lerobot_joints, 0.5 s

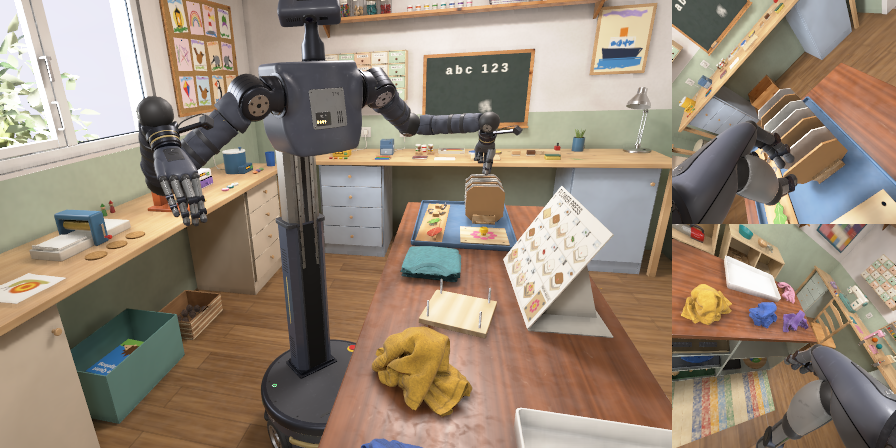R joints -23 47 56 123 67 -93 -4, 345 -504 370, 0 0 -100, 100 0 0, 96, tips 15 -12 123, 21 106 124, 4 106 125, -13 107 122, -28 104 102. L joints -41 51 49 98 30 -105 99, 183 694 234, 0 -9 -100, 59 -80 7, 14, tips 15 -33 124, 24 -61 125, 6 -62 126, -10 -41 66, -21 -39 60. Torso joints 871. Base. Camera 1216 -719 629, -79 52 -34, 56 82 -5
{"right_j1.pos": -22.6, "right_j2.pos": 47.2, "right_j3.pos": 56.2, "right_j4.pos": 123.3, "right_j5.pos": 67.5, "right_j6.pos": -92.6, "right_j7.pos": -4.0, "right_grip.pos": 100, "right_thumb_x.pos": 14.9, "right_thumb_y.pos": -12.1, "right_thumb_z.pos": 123.1, "right_index_x.pos": 21.1, "right_index_y.pos": 105.7, "right_index_z.pos": 124.2, "right_middle_x.pos": 3.9, "right_middle_y.pos": 106.3, "right_middle_z.pos": 125.3, "right_ring_x.pos": -12.5, "right_ring_y.pos": 106.7, "right_ring_z.pos": 121.6, "right_little_x.pos": -28.2, "right_little_y.pos": 104.4, "right_little_z.pos": 102.2, "left_j1.pos": -41.4, "left_j2.pos": 51.3, "left_j3.pos": 49.2, "left_j4.pos": 98.4, "left_j5.pos": 30.3, "left_j6.pos": -104.8, "left_j7.pos": 99.0, "left_grip.pos": 14, "left_thumb_x.pos": 15.2, "left_thumb_y.pos": -32.6, "left_thumb_z.pos": 124.4, "left_index_x.pos": 23.9, "left_index_y.pos": -61.0, "left_index_z.pos": 125.4, "left_middle_x.pos": 6.0, "left_middle_y.pos": -61.8, "left_middle_z.pos": 125.5, "left_ring_x.pos": -10.1, "left_ring_y.pos": -40.5, "left_ring_z.pos": 66.0, "left_little_x.pos": -21.0, "left_little_y.pos": -39.1, "left_little_z.pos": 59.5, "t1.pos": 871.1, "forward.pos": 0.0, "left.pos": 0.0, "turn_left.pos": 0.0}

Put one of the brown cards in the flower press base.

{"right_j1.pos": -22.5, "right_j2.pos": 47.3, "right_j3.pos": 56.2, "right_j4.pos": 123.3, "right_j5.pos": 67.5, "right_j6.pos": -92.6, "right_j7.pos": -3.9, "right_grip.pos": 100, "right_thumb_x.pos": 14.9, "right_thumb_y.pos": -12.0, "right_thumb_z.pos": 123.1, "right_index_x.pos": 21.1, "right_index_y.pos": 105.6, "right_index_z.pos": 124.2, "right_middle_x.pos": 3.9, "right_middle_y.pos": 106.3, "right_middle_z.pos": 125.3, "right_ring_x.pos": -12.6, "right_ring_y.pos": 106.7, "right_ring_z.pos": 121.6, "right_little_x.pos": -28.2, "right_little_y.pos": 104.3, "right_little_z.pos": 102.2, "left_j1.pos": -44.7, "left_j2.pos": 52.2, "left_j3.pos": 51.1, "left_j4.pos": 97.6, "left_j5.pos": 28.4, "left_j6.pos": -104.0, "left_j7.pos": 103.2, "left_grip.pos": 14, "left_thumb_x.pos": 15.1, "left_thumb_y.pos": -32.8, "left_thumb_z.pos": 124.1, "left_index_x.pos": 23.9, "left_index_y.pos": -61.1, "left_index_z.pos": 125.4, "left_middle_x.pos": 6.0, "left_middle_y.pos": -61.6, "left_middle_z.pos": 125.5, "left_ring_x.pos": -10.1, "left_ring_y.pos": -40.5, "left_ring_z.pos": 65.8, "left_little_x.pos": -21.3, "left_little_y.pos": -38.5, "left_little_z.pos": 59.6, "t1.pos": 870.5, "forward.pos": -0.4, "left.pos": 0.0, "turn_left.pos": 0.0}
